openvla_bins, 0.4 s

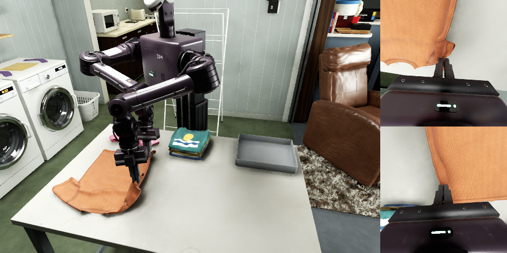R -191 125 1109, 4 97 23, -97 -1 24, 2. L -200 196 907, 10 94 32, 99 -11 0, 4. Base. Camera 1513, -1 -86 -51

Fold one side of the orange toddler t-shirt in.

118 122 126 126 132 121 8 106 117 125 125 151 129 9 128 128 128
